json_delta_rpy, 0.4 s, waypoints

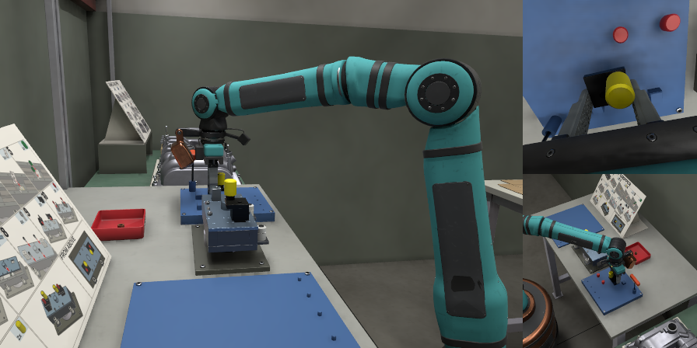R 653 -311 945, -1 0 -100, -26 96 0, 45. Camera 450 753 1241, 7 -97 -23, -100 -8 3

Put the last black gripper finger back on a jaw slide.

{"arm": {"position": {"x": -28.2, "y": 130.1, "z": 83.9}, "rotation": {"roll": 0.0, "pitch": -0.1, "yaw": 0.0}, "grip": 0.32}}
